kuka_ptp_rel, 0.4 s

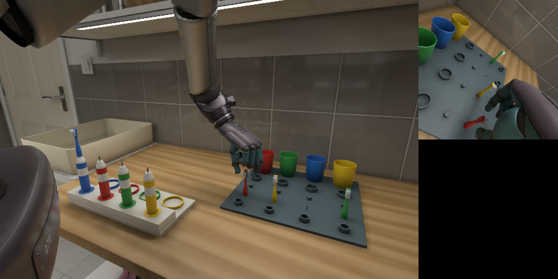R joints -17 61 29 81 111 -71 -43, 560 219 84, 0 0 -100, 49 -87 0, 17, tips 15 24 125, 15 69 125, 6 44 74, -10 40 66, -22 39 59. Torso joints 763. Base. Camera 196 -241 351, 46 84 -29, 87 -49 -3

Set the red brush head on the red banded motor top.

PTP_REL {A1 -0.01, A2 0.24, A3 -0.03, A4 -0.05, A5 -0.15, A6 0.11, A7 0.16}
GRIP(17.9)
